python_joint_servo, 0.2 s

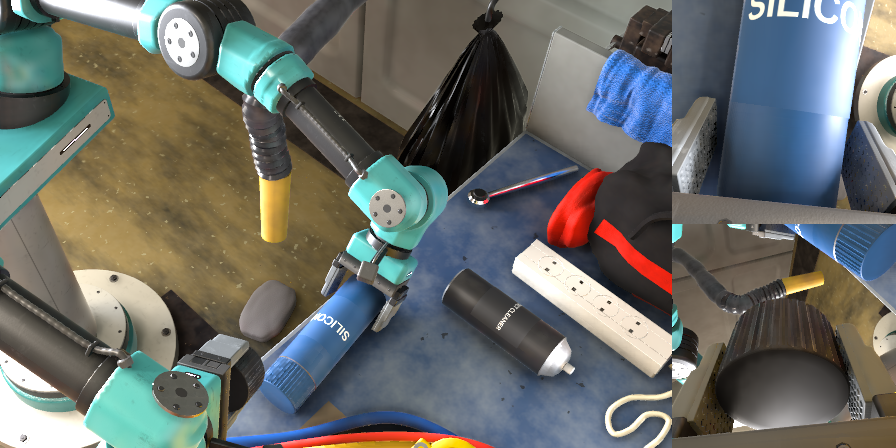R joints 8 53 50 38 89 -23, 750 -254 1005, -8 86 -51, 14 -50 -86, 66. L joints -11 76 38 17 74 -92, 796 4 833, -18 -57 -80, -98 18 9, 84. Camera 1028 -555 1762, -27 57 -78, 89 45 1
right.servo_j([0.141, 0.932, 0.874, 0.662, 1.550, -0.401])
right.gripper.move(0.066)
left.servo_j([-0.187, 1.325, 0.662, 0.301, 1.297, -1.607])
left.gripper.move(0.084)

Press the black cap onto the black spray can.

right.gripper.move(0.056)
left.gripper.move(0.089)
